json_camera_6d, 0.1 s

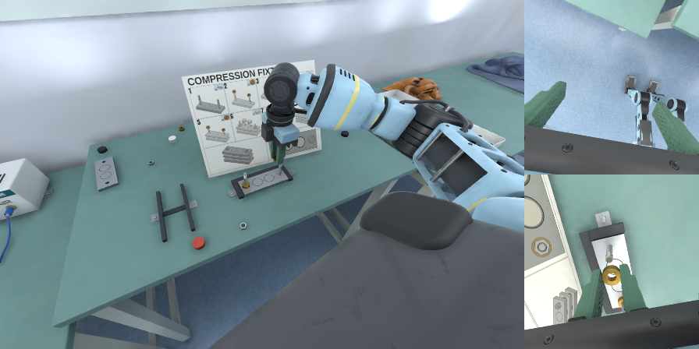R 44 -51 579, 0 68 73, 42 66 -62, 21. L -430 288 144, 0 69 72, 83 -41 39, 110. Base. Head -34 46. Camera 476, 0 -69 -72
{"right": {"position": [0.044, -0.051, 0.579], "rotation": [0.907, -0.306, 0.289, 0.421, 0.661, -0.621], "gripper": 0.021}, "left": {"position": [-0.430, 0.288, 0.144], "rotation": [-0.563, -0.598, 0.570, 0.826, -0.408, 0.388], "gripper": 0.110}, "base": [0.000, 0.000, 0.000], "head": [-0.599, 0.808]}

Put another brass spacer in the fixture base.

{"right": {"position": [0.047, -0.050, 0.582], "rotation": [0.907, -0.306, 0.289, 0.421, 0.661, -0.621], "gripper": 0.000}, "left": {"position": [-0.430, 0.287, 0.144], "rotation": [-0.563, -0.598, 0.570, 0.826, -0.408, 0.388], "gripper": 0.110}, "base": [0.000, 0.000, 0.000], "head": [-0.599, 0.808]}
